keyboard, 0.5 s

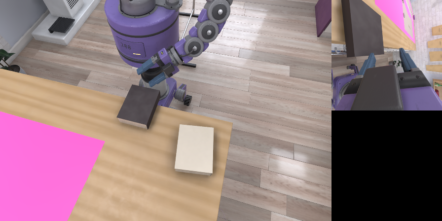R -114 623 517, -85 43 -31, -47 -88 7, 70. Base. Camera 725, -5 86 50, 100 6 0

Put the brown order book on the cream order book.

> d11 f50 w28 i1 q4 j19
